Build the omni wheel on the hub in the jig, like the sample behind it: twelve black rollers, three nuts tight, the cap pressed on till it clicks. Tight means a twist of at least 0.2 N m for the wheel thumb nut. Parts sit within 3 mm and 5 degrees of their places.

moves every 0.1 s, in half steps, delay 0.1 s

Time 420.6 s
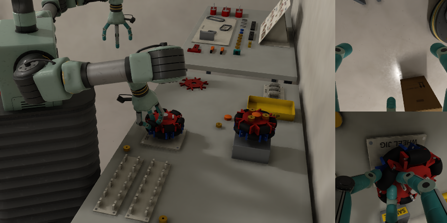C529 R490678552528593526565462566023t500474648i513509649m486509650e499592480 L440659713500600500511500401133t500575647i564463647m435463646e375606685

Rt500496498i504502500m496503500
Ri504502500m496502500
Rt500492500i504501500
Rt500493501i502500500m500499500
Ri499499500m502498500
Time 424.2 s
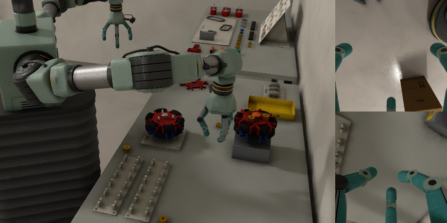C529 R541659502500600500595500468034t500466647i518510647m482511647e490586454 L440659713500600500511500401133t500575647i564463647m435463646e375606685

hold
hold
B500501497
B501505488
B502511474
B504516459
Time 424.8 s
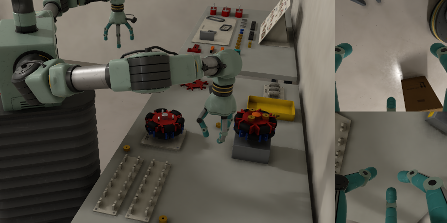C529 R540659499500600500594500466034t500466647i518510647m482511647e489586454 L443658712500600500509500400133t500575647i564463647m435463646e376606686

B505521447
B507525436
B508529428
B509530422
B508531420
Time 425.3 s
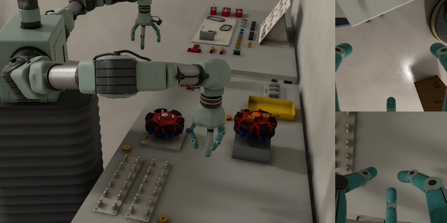C529 R529659481500600500585500447034t500466647i518510647m482511647e471586447 L478659709500600500488500401133t500575647i564463647m435463646e405606696

B508531420
B508531423
B508528429
B507525437
B505521448
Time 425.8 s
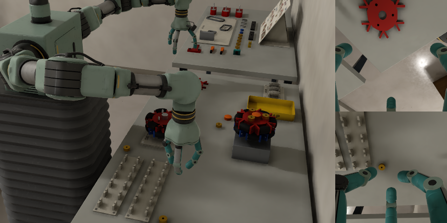C529 R509659461500600500568500427034t500466647i518510647m482511647e444586443 L521659694500600500463500407133t500575647i564463647m435463646e447606701

B504516460
B502510474
hold
hold
hold
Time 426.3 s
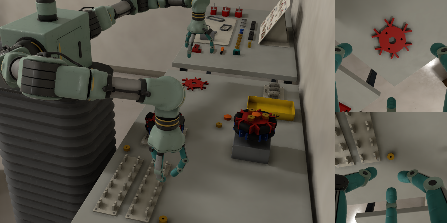C529 R501659454500600500560500420034t500466647i518510647m482511647e431586443 L536659686500600500453500412133t500575647i564463647m435463646e467606700

hold
hold
hold
hold
hold
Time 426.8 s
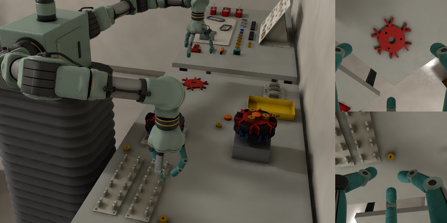C529 R501659454500600500560500420034t500466647i518510647m482511647e432586443 L536659686500600500453500411133t500575647i564463647m435463646e466606700

hold
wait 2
L498506499t500503500i503499500m498498500
L497518497500498500500
L497542497500496500500i502499500
L498564495500492500500
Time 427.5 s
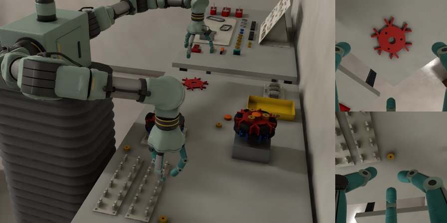C529 R501659454500600500560500420034t500466647i518510647m482511647e432586443 L536660686500600500454500411139t500578647i567462647m433461646e466606700

L499588493500490500500
L499608491500488500500
L499620491501486498500
L498624490501486498500
L497614492501486498500
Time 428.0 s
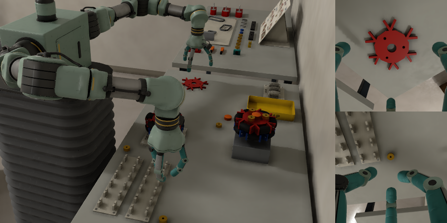C529 R501659454500600500560500420034t500466647i518510647m482511647e432586443 L536679684499600500460500408139t500578647i567461647m433461646e467610699

L497600492499488497500
L499578493
L498554495498494499500
L497530497
hold
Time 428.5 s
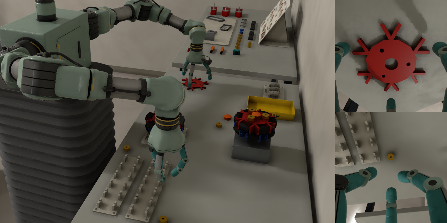C529 R501659454500600500560500420034t500466647i518510647m482511647e432586443 L536696683500600500466500406139t500578647i567461647m433461646e470614698

hold
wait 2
L498498499
L498502499
L498506499501500498500
L498510499
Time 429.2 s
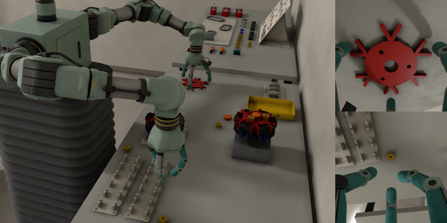C529 R501659454500600500560500420034t500466647i518510647m482511647e432586443 L536697683500600500467499406139t500578647i567461647m433461646e470615697

L496512498
L496512498
L496512498
hold
hold
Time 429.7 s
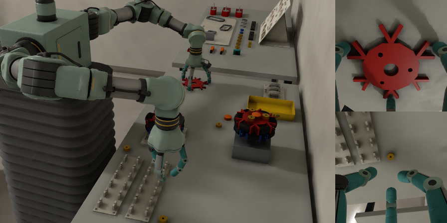C529 R501659454500600500560500420034t500466647i518510647m482511647e432586443 L536700683500600500467500406139t500578647i567461647m433461646e471616697

L498500499
hold
Lm500501501
hold
Lt500495500i496502500m505503501
Lt500488500i489506500m510506500
Lt500488500
Lt500490500i489507500m511507500
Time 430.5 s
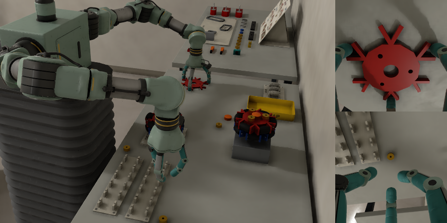C529 R500659454500600500560500420034t500466647i518510647m482511647e432586443 L536700683500600500466500406128t500572646i561464646m437463646e471616697

Lt500493500i495503500m510506500
Lt500494500i500501500m506504500
Lt500499501m506504501
Lt500502501i494504501m506503501
Lt500498502i488507502m511506502
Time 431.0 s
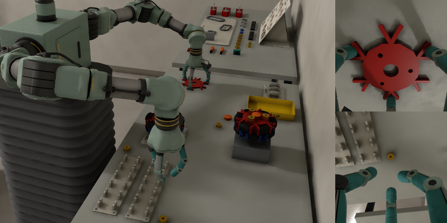C529 R500659454500600500560500420034t500466647i518510647m482511647e432586444 L536700683500600500467500406117t500566646i558467646m443467646e471616697

Lt500494502i484509502m515508502
Li485508501
Lt500491500i484509500m516509501
hold
Li484508500
Lt500491500m517509500
hold
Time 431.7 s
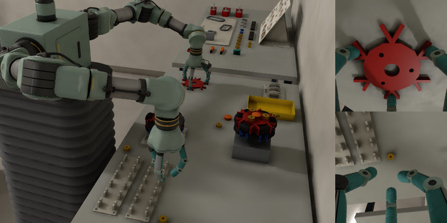C529 R500659454500600500560500420034t500466647i518510647m482511647e432586444 L536700683500600500466501406113t500566647i555469646m444469646e471616697

Lt500491501i483509500
hold
L496494500
L496486498
L493470491
L491452481
L486436457500498500500
L479426432
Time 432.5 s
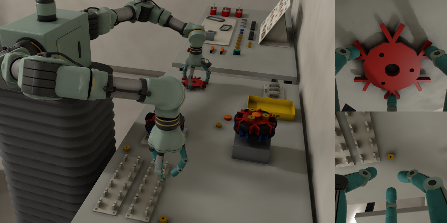C529 R501659454500600500560500420034t500466647i518510647m482511647e432586443 L536698682500600500466500406112t500566647i555470646m444470646e470615697

L468428400
L460434374
Re507504503 L453442350500498500500e527482483
L447450332500496500500e542482472
L444456324e556480459
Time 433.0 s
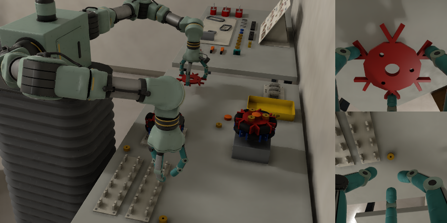C529 R501659454500600500560500420034t500466647i518510647m482511647e432586443 L531686665501600500467500405112t500566647i555470646m444470646e469612698

L442458319500496500500
L440460318
L440460318500496500500
L440460318
L442460319
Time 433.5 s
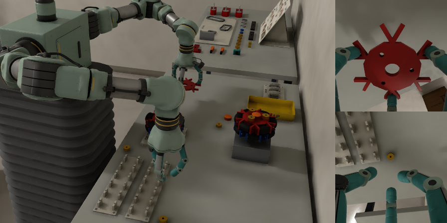C529 R501659454500600500560500420034t500466647i518510647m482511647e432586443 L521678631501600501470501405112t500566647i555470646m444470646e481609689

L442462317500498500500
L442464317500496500500
L441468317
L442474319
L443482331499498502500
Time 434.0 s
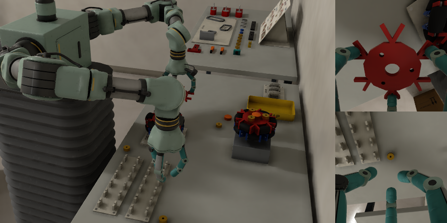C529 R501659454500600500560500420034t500466647i518510647m482511647e432586443 L511671597501600501472502404112t500566647i555470646m444470646e500606666

L449490344497496501500
L457496371
L463500398
L475504431
L483504458500500500500
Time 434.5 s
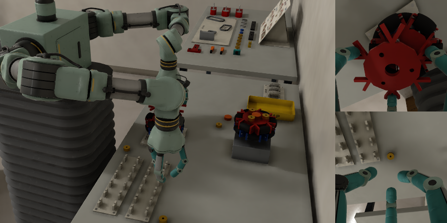C529 R500659454500600500560500420034t500466647i518510647m482511647e432585443 L502670568501600501474501404112t500566647i555470646m444470646e510607638

hold
hold
L498500499
hold
hold
hold
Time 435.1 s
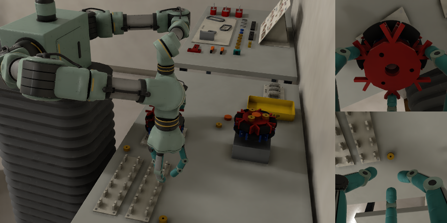C529 R500659454500600500560500420034t500466647i518510647m482511647e431585443 L500671563501600501474501404112t500566647i555470646m444470646e511608631

hold
hold
L498498504
L500498506
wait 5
L497500501
L497502501
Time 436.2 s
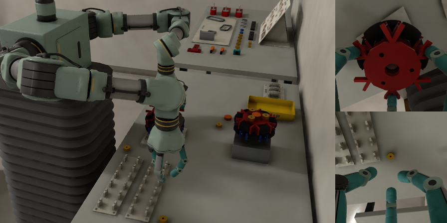C529 R500659454500600500560500420034t500466647i518510647m482511647e431586443 L500671563501600501474501404112t500566647i555470646m444470646e511608632

L497506501
L499510502
L499514502
L499514502
L497514503
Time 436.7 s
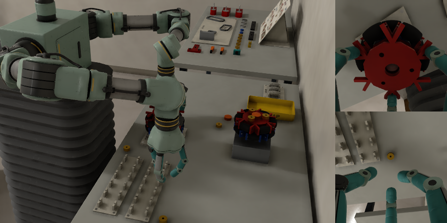C529 R500659454500600500560500420034t500466647i518510647m482511647e431586443 L500673563501600501474501404112t500566647i555470646m444470646e511609632

L497514501498500499500
L497514501
L499514502
L499512502
L499510502
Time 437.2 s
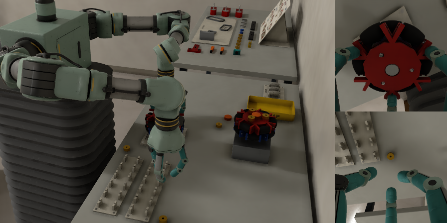C529 R500659454500600500560500420034t500466647i518510647m482511647e431586443 L500676563501600501474501404112t500566647i555470646m444470646e511611632

hold
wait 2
L497504503t500495501i492504501m509504501
L497506503t500499500i500500501m500500501
Lt500501500i501499500m499499500
Lt500503500i502499500m498499500
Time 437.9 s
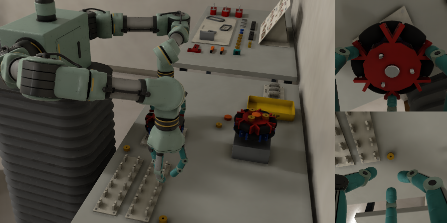C529 R500659454500600500560500420034t500466647i518510647m482511647e432586443 L500677563501600501474501404114t500567647i556469647m443469646e511612632

L499504502499500502500t500504500i503498500m497498500
L499500502t500508500i507495500m493495500
Lt500508500i510493500m491493500
Lt500504500i507495500m494495500
Lt500499500i502498500m498498500
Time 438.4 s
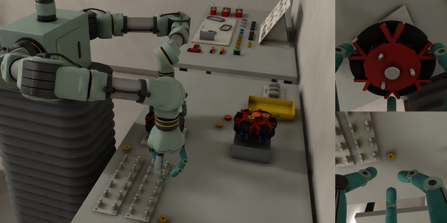C529 R500659454500600500560500420034t500466647i518510647m482511647e432586443 L500678563500600500474500403135t500576647i565463647m435463646e511613632

Rt500507499i506503500m494503500 L497496501t500492500i497502500m505502501
R497510501500496500500 L499486502t500485500i490506500m512506501
R497528501500492500500i505503500 L501474503500498500500t500488500i490506500m511506500
R496558500500482500500t500502500 L512454507500490500500i490506500m510506500
R496588498500474500500 L531440515500478500500t500509500i490506500m510506500
R494610498500468500500 L563434526500456500500i490506500m510506500
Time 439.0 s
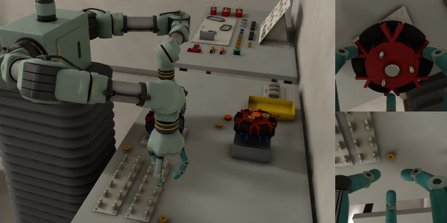C529 R500662454500600500563500422038t500473646i523513647m477513647e432587443 L501675563500600500475500403110t500562647i555468647m445469647e511611632

R495622496500464500500 L596436536500434500500i490506500m510506500
R495626496498464499500 L630448548500410500500i490506500m510506500
R495624496498464499500 L653460558500394500500i490506500m510506500
R494604498501470498500 L667470566500382500500i490506500m510506500
R494580500501476498500 L675474569501378498500i489506500m511506500
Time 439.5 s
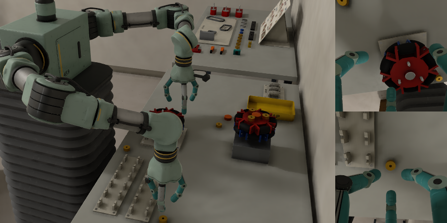C529 R500684453500600500578500438039t500473647i524513647m476514647e435600442 L518665569500600500517500401094t500573647i541477647m460477647e509605639

R496548500501484498500 L677474570501376498500i489506500m511506500
L677476568501378498500i489506500m510506500
R497508501 L665478563501386498500t500485500i497502499m503502499
L645480557501398498500t500487500i498501500m502501500
L613484545501420498500t500482500i497501500m502501500
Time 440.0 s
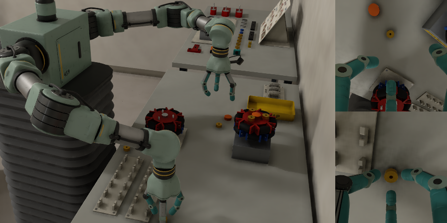C529 R500695452500600500585500447039t500473647i524513647m476514647e436606442 L552661582499600500582501442071t500570647i526485647m474485647e509604638

L579488533502440496500t500484499
L546492519502464496500t500486500m502501500
L522494509t500488500
Lt500488500
Lt500488500
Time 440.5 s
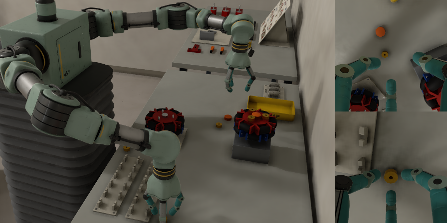C529 R500695452500600500585500447039t500473647i524513647m476514647e436606442 L568659588499600500598501478051t500545647i524486647m476486647e511603630

Lt500488500
Lt500499499i498501499m502501499
Lt500497499i494504498m506504498
Lt500497500i500501500m500499500
Lt500494499i497502499m503501499
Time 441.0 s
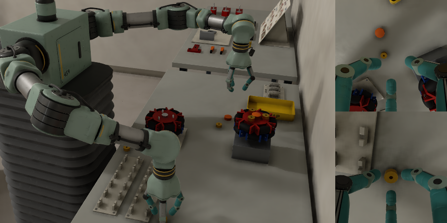C529 R500695452500600500585500447039t500473647i524513647m476514647e436606442 L568659588500600501598500479040t500534646i522487646m478487646e511603629

R498496504 L496498500t500493499i495503498m506503498
Lt500500501i502498501m498499501
Lt500499500i499500500m501501500
Lt500500501i505497502m495497502
Li504498501
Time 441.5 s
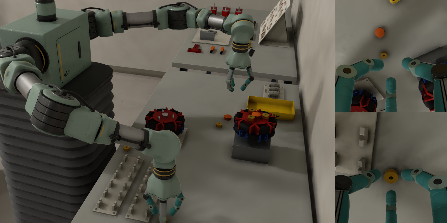C529 R500695452500600500585500447039t500473647i524513647m476514647e436606442 L568659588500600501598500479034t500528646i520488646m480488646e511603629

hold
hold
R497500503
R497502503 Lm499500500
R497508503
R497510503
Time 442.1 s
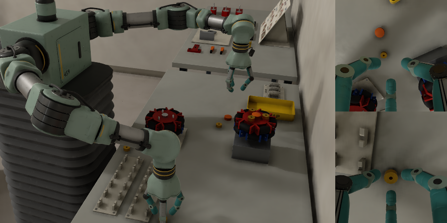C529 R500695453500600500585500447039t500473647i524513647m476514647e436606442 L568659588500600501598500479038t500527647i523486647m477486647e511603629

R497512503
R497512501
R497510501
hold
hold
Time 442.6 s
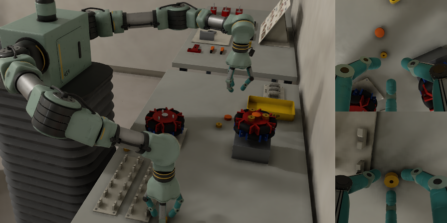C529 R499698453500600500585500447039t500473647i524513647m476514647e436608442 L568659588500600501598500479038t500527647i523486647m476486647e511603629

hold
hold
Rt500507500i493496500m507496500
Rt500512500i490494500m511494500
Rt500512500i489494500m511493500
Rt500502499i498499499m503498498
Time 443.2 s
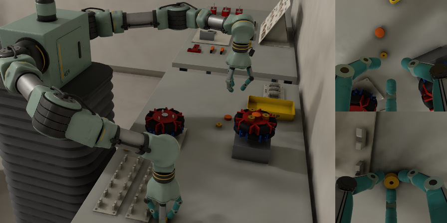C529 R499699453500600500585500447023t500481647i517510647m483510647e436608442 L568659588500600501598500479038t500527647i523486647m476486647e511603629

Rt500504497i493496496m507496495
Rt500509495i487493492m513493492
R499498502t500512494i484491491m516491491
hold
hold
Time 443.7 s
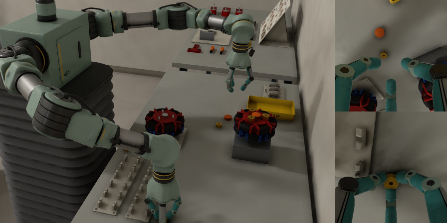C529 R499699453500600500585500447019t500483645i515508646m485509646e436608442 L568659588500600501598500479038t500527647i523486647m476486647e511603629

hold
R497488501
R497478503
R497458512500496500500
R497442527500492500500
R496430557498482499500
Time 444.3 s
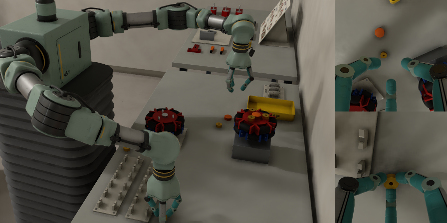C529 R499696453500600500585500448019t500483645i515508646m485509646e436607442 L568659588500600501598500479038t500527647i523486647m476486647e511603629

R495426589499474502500
R493432625499462502500
R493440656500452500500
R492450674500444500500
R491454685500440500500
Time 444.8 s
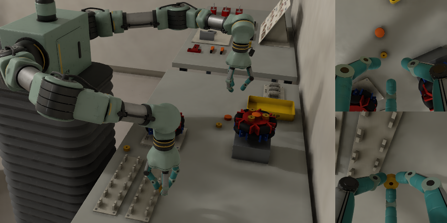C529 R499684472500600500594500466018t500483645i515508646m485509646e438598445 L568659588500600501598500479038t500527647i523486647m476486647e511603629

R490458689500440500500
R489460691500440500500
R489460691500440500500e584466600
R489458691500440500500
R489458691502440501500
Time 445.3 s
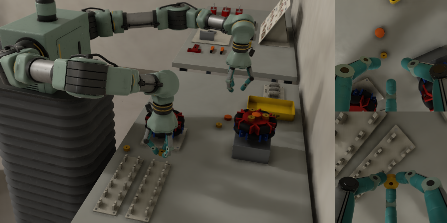C529 R498676508500600499600500505018t500483645i515508646m485509646e452591458 L568659588500600501598500479038t500527647i523486647m476486647e511603629

R487460690502440501500
R490462684502442501500
R489468675500444500500
R490476652500452500500
R490484626500460500500i485493492
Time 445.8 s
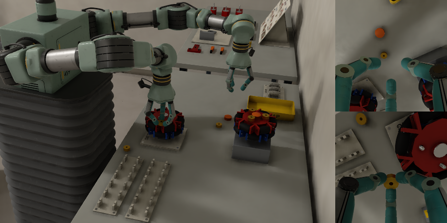C529 R497670542500600499591500541018t500483645i515508646m485509646e465586482 L568659588500600501598500479038t500527647i523486647m476486647e511603629

R492492586502472501500
R495498554503482499500
hold
hold
hold
